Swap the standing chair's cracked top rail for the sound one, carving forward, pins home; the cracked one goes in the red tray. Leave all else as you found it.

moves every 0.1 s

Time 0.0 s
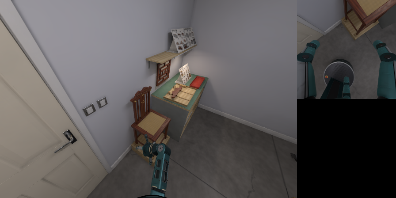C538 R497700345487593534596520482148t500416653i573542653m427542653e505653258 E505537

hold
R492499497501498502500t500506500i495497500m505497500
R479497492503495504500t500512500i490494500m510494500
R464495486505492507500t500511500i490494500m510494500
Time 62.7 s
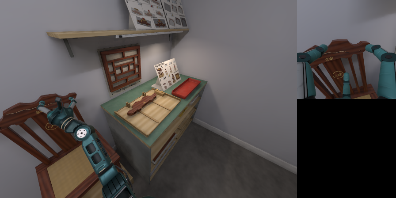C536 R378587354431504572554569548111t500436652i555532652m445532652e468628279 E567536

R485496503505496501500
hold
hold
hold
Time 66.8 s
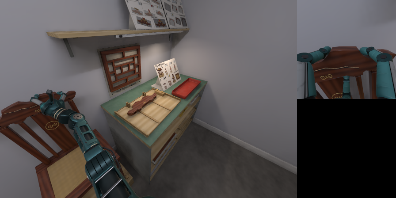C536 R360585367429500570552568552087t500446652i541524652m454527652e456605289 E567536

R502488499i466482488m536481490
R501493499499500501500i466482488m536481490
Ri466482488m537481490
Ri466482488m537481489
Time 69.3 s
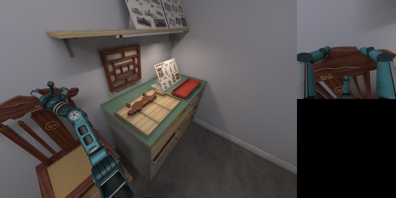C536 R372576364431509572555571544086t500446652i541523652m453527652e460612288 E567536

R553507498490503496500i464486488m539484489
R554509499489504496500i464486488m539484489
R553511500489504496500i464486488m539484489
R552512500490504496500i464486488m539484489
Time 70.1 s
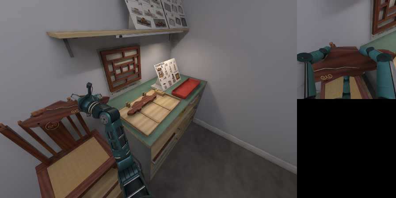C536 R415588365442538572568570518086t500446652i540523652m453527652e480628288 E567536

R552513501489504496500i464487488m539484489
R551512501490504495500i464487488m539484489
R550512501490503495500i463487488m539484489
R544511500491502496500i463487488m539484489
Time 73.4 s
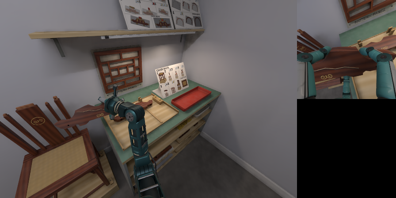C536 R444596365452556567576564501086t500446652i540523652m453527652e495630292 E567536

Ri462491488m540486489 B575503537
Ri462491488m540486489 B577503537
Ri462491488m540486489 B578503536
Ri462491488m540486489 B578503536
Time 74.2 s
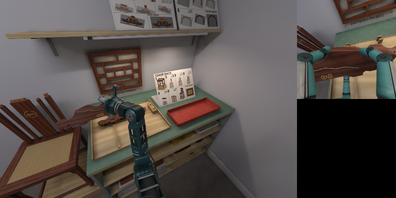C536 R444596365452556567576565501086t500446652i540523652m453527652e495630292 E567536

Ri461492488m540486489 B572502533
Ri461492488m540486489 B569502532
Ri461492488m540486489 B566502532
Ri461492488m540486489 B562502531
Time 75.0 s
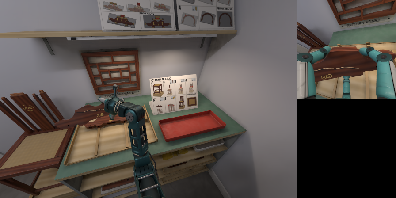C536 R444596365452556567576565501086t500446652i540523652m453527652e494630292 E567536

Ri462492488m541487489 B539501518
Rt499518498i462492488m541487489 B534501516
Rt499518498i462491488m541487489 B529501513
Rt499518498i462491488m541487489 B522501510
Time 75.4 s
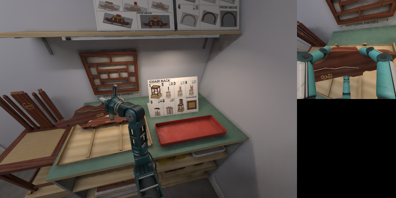C536 R444596365452556567576565501086t500446652i540523652m453527652e495630292 E567536

R500498499t499518498i462491488m541487489 B516501507
Rt499518498i462491489m541487489 B510500505
Rt499518498i462491489m541487489
Rt499518498i462491489m541487489
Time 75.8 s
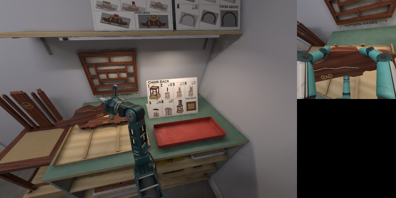C536 R444596365452556567576565501086t500446652i540523652m453527652e495630292 E567536

Rt499518498i462491489m541487489
Rt499518498i462491489m541487489
Rt499518498i462491489m541487489
Rt499518498i462491489m541487489
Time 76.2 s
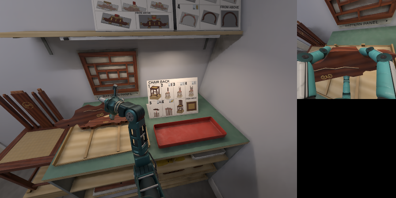C536 R444596365452556567576565501086t500446652i540523652m453527652e495630292 E567536

Rt499518498i462491489m541487489
Rt499518498i462491489m541488489
Rt499518498i462491489m541488489
Rt499518498i462491489m541488489
Rt499518498i462491489m541488489
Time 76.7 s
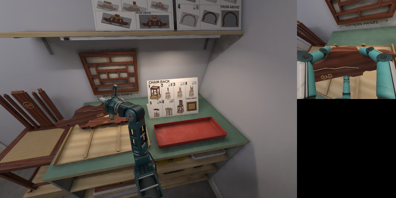C536 R444596365452556567576565501086t500446652i540523652m453527652e495630292 E567536

R505501504499501500500t499518498i462491489m541488489
R514504512497503498500t499518498i462491489m541488489
R525508520496504495500t499517498i462491489m541488489
R535511526495506494500t499517498i463491489m541488489
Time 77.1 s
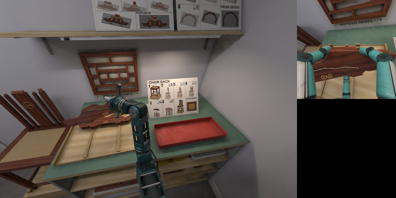C536 R449598370456560567579561497086t500446652i540523652m453527652e497629294 E567536

R541513529494507493500t499517498i463491489m542488489
R543513528493507492500t499517498i463491489m542488489
R545512526493506492500t499517498i463491489m542488489
R547511523492506493500t499517498i463491489m542488489
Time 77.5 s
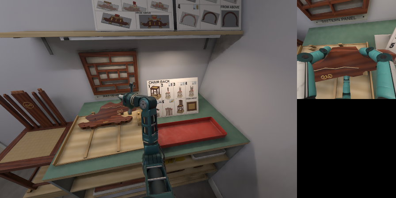C536 R469605383472571564585549483086t500446652i540523652m453527652e504624299 E567536

R549511520492506494500t499517498i463491489m542488489
R550510517492506494500t499517498i463491489m542489489
R551510515492505494500t499517498i463491489m542489489
R551508512492505494500t499517498i463491489m542489489
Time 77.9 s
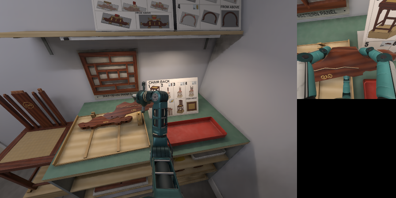C536 R490611390484580557588538471086t500446652i540523652m453527652e512618304 E567536

R552509509491505494500t499517498i463491489m542489489
R552508506491505495500t499517498i463491489m542489489
R553507503491505495500t499517498i463491489m542489489
R554506500491505496500t499517498i463491489m542489489
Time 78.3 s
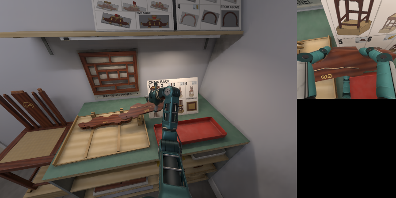C536 R513615393496588547588525461086t500446652i540523652m453527652e521611307 E567536

R554506497490504496500t499517498i463491489m542489489
R553505494490504497500t499517498i463491489m542489489
R553504491490504497500t499517498i463491489m542489488
R553504488490504498500t499517498i463491489m542489488
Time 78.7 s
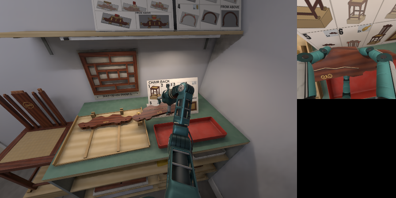C536 R532618391503593537587516454086t500446652i540523652m453527652e532604309 E567536

R552504485490504498500t499517498i463491489m542489488
R551504482490503499500t499517498i463491489m542489488
R550503479490503499500t499517498i463491489m542489488
R549503477490503500500t499517498i463491489m542490488
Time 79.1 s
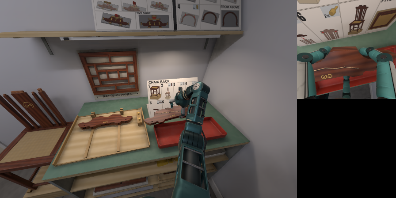C536 R556621382507597521585505448086t500446652i540523652m453527652e542598308 E567536

R548503475490503500500t499517498i463490489m542490488
R547503472489503501500t499517498i463490489m542490488
R544504469489503501500t499517498i464490489m542490488
R540506468490503502500t499517498i464490489m542490488
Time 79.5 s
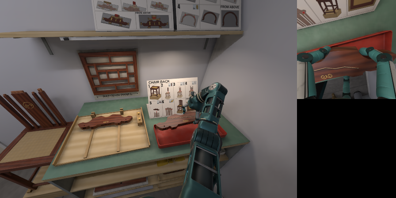C536 R575624370508599507583497444086t500446652i540523652m453527652e553591305 E567536

R533510472492502502500t499517498i464490489m542490488
R523512479494501502500t499517497i464490489m543490488
R512510488t499517497i464490489m543490488
R503504495t499517498i464490489m543490488
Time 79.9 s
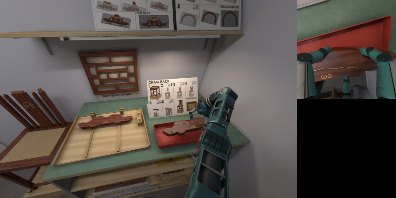C536 R584628363506600500582495443086t500446652i540523652m453527652e558590301 E567536

R499500498t499517498i464490489m543490488
Rt499517498i464490489m543490488
Rt499517498i464490489m543490488
Rt499517498i464490489m543490488
Rt499517498i464490489m543490488
Rt499517498i464490489m543491488
Rt499517498i464490489m543491488
Rt499517498i464490489m543491488
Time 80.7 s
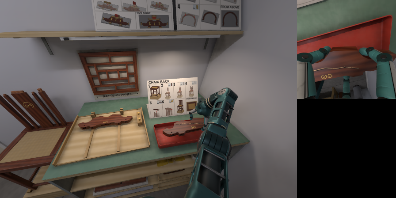C536 R584629363507600500582495443086t500446652i540523652m453527652e559591301 E567536

Rt499517498i464490489m543491488
Rt499517498i464490490m543491488
Rt499517498i464490490m543491488
R499498499t499516498i464490490m543491488
R498498499t499516498i464490490m543491488
Rt499516498i464490490m543491488
Rt499516498i464490490m543491488
Rt499516498i464490490m543491488
R500500500500500502500t499516498i464490490m543491488
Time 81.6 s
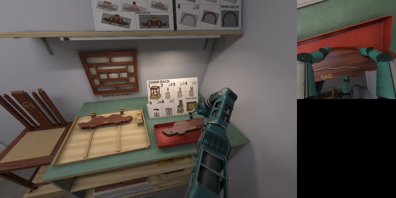C536 R584629363507600500582495443086t500446652i540523652m453527652e558591301 E567536

R500509501499501504500t499516498i464490490m543491488
R500520502499502506500t499516498i464490490m543491488
R500525502t499516498i464490490m543491488
R500525501500501503500t499516498i464490490m543491488
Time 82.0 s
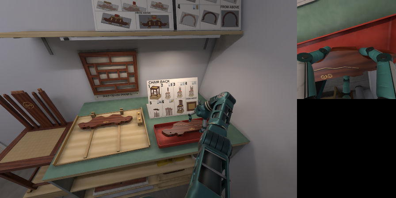C536 R584636364502600499581498442086t500446652i540523652m453527652e559590301 E567536

R500523500t499516498i464490490m543491488
R500520499t499516498i464490490m543491488
R500514499t499516498i464490490m543491488
R499509498t499516498i464490490m543491488
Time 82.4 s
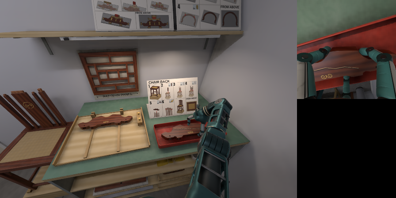C536 R584645364501600499581499441086t500446652i540523652m453527652e559592300 E567536

R499503499t499516498i464490490m543491488
Rt499516498i464490490m543491488
Rt499516498i464490490m543491488
Rt499516498i464490490m543491488
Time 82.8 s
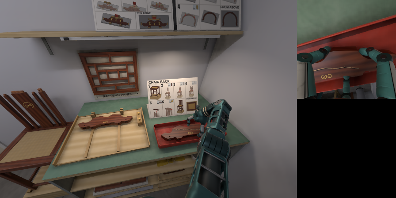C536 R584646364501600500581499441086t500446652i540523652m453527652e559593300 E567536

R499500499500500500500t499512499i472492494m533489493
Rt500504500i490497499m512497499
Rt500499500i500500501m499500500
Rt500499500i501500500
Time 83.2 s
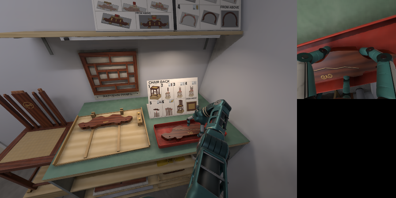C536 R584646364502600500581499441089t500445652i541524652m452528652e559594300 E567536

Rt500498500i501501500m499501500
Rt500498500i501501499m499501500
Rt500495500i505503500m496503500
Rt500496500i510506500
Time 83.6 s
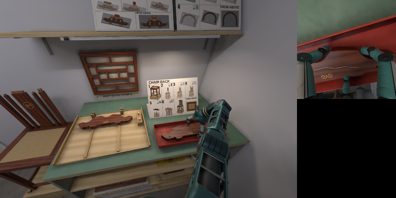C536 R584647364501600500581499441095t500442652i544525652m450529652e559594300 E567536

Rt500499500m498501500
Ri504503500m501500500
R500498500
R500488500
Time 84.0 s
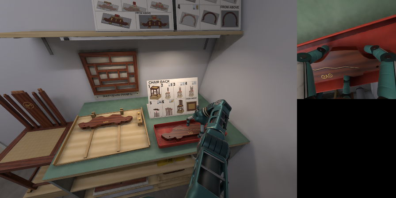C536 R584646364501600500581499441103t500441652i552530652m448530652e559594300 E567536

R499476500t500498500i502501500m498501500
R494468500500501500500t500496500i503502500m496502500
R487466502500503500500t500496500
R472470505500506499500
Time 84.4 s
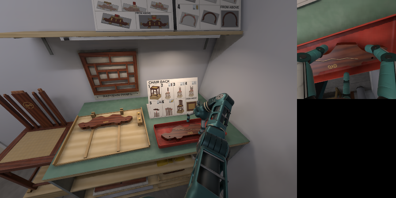C536 R582636364501600500580499441108t500438652i554531652m446531652e558593301 E567536

R458475508499508499500
R448482510499510499500
R446485510500510499500
R447487509500510499500
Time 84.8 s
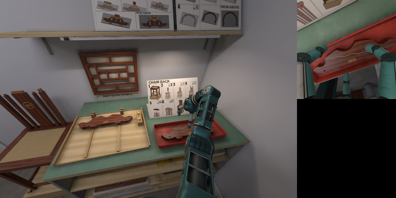C536 R565627367503600500573497431110t500436652i555532652m445532652e547601305 E567536

R451487509500509500500
R460489508500507500500
R471492506500505500500
R485495503500503500500
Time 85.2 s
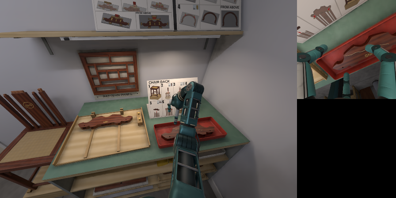C536 R546622371504600500564497423110t500436652i555532652m445532652e537603308 E567536

hold
hold
hold
hold
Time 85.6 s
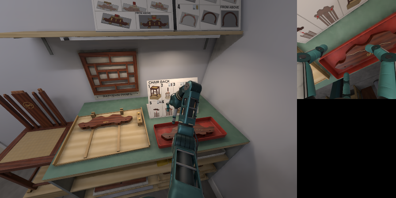C536 R544621371504600499563497422110t500436652i555532652m445532652e536603308 E567536

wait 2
R501500501
hold
R500500500
hold
B500500501
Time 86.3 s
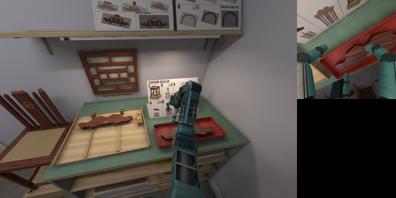C536 R544621372504600499563497422110t500436652i555532652m445532652e536603308 E567536

B500500508
B500500520
B500500536
R498500501 B500500550
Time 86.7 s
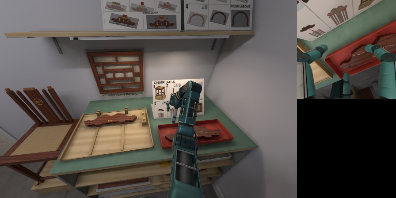C536 R544621372504600500563497422110t500436652i555532652m445532652e538603308 E567536

B500500562
B500500570
R499500500 B500500575
B500500576
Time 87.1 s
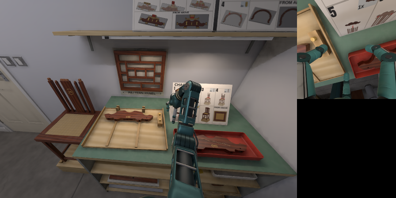C536 R544621372504600499563497422110t500436652i555532652m445532652e538603307 E567536

B500500575
B500500570
B500500562
B500500551
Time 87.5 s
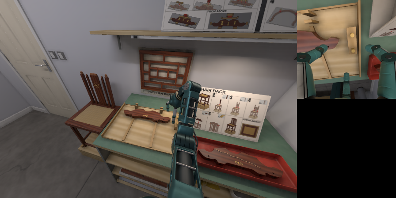C536 R544621372504600499563497422110t500436652i555532652m445532652e537603308 E567536

R501500499 B500500538
B500500523
R502500499
hold
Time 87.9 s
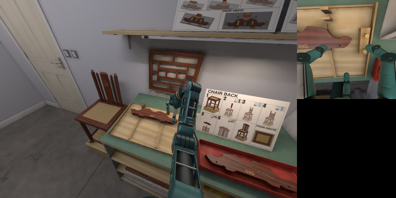C536 R544621372504600499563497422110t500436652i555532652m445532652e536603308 E567536

R502499499
hold
hold
hold
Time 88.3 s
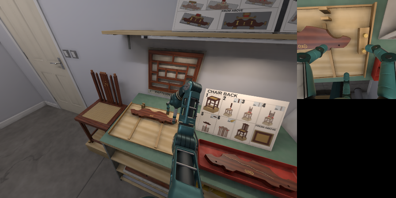C536 R544621371504600499563497422110t500436652i555532652m445532652e536603308 E567536

R492501508500502500500
R482501518500504500500
R472500528500506499500
R467499533500507499500
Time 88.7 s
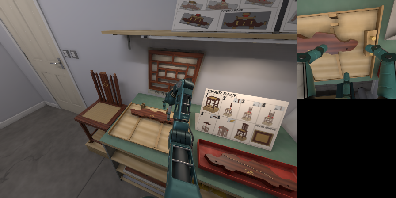C536 R536621380504600499558496418111t500436652i555532652m445532652e532599311 E567536

R465502534500508499500
R468506532501507499500
R478512523501505499500
R488516513501504499500
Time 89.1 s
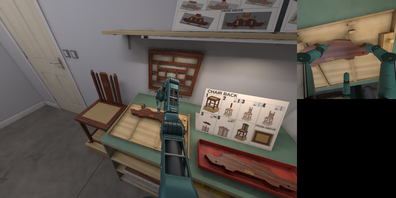C536 R525625391505600498550495414111t500436652i555532652m445532652e523590316 E567536

R496512505
hold
hold
hold
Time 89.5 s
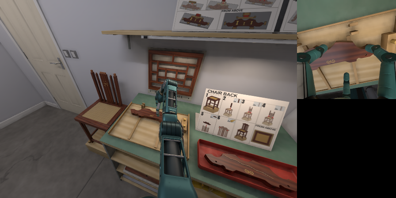C536 R524627392506600498549496413111t500436652i555532652m445532652e522591316 E567536

hold
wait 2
R500511500
R499521499500499500500
R499527499
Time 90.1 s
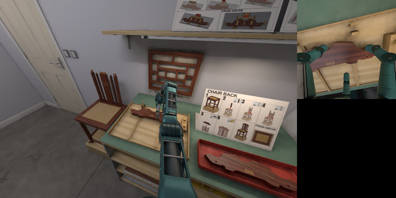C536 R524631392506600498549496413111t500436652i555532652m445532652e522594315 E567536

R500525500
R500522500
R500519500
R500517500
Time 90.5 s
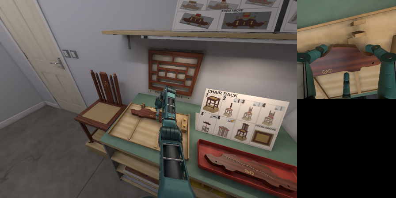C536 R524640392506600498550496413111t500436652i555532652m445532652e521598314 E567536

R500516499
R500509500
R500503500
hold
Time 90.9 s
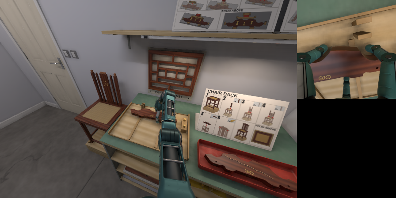C536 R524645392506600498550496413111t500436652i555532652m445532652e521600313 E567536

Rt500506500i497498500m502499500
Rt500508500i495497500m504497500
Rt500506500
Rt500502500i495497500m504497500
Rt500495500i495497500m504497500
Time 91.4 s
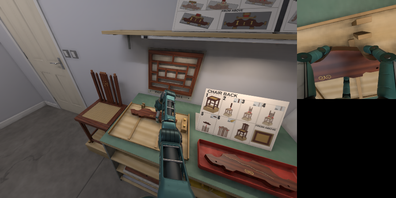C536 R524645392506600498550496413099t500443652i550529652m449530652e521600313 E567536

Ri495497500m504497500
Ri495497500m504497500
Rt500499500i495497500m504497500
Ri496497500m500500501
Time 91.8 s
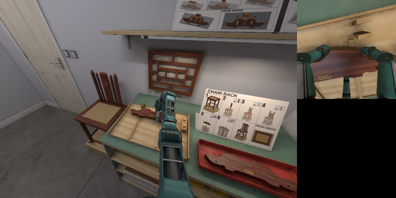C536 R524645392506600498550496413096t500438652i544526652m452528652e521600313 E567536

Rt500503500i499500500m501500500
Rt500511500i491495499m510494499
Rt500520499i479488496m523487496
Rt500527496i468481490m534480491
Rt500528495i466480488m536479489
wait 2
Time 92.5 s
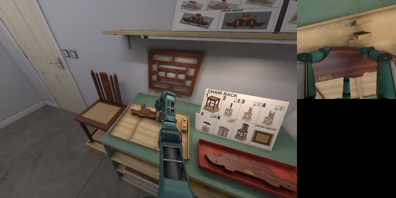C536 R524645392506600498549496413087t500445652i542524652m454527652e521600313 E567536

R500490499
R500481499i466481488
R499473500502498501500
R495471499504497502500
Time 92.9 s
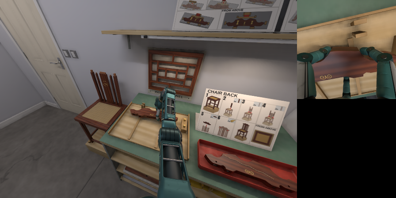C536 R524639391506600499550496414087t500446652i541524652m454527652e521599313 E567536

R486471497508494503500
R475474495511490504500
R467479494513488504500t500525496i465481488m536480489
R463482493514487505500i465481488m537480489
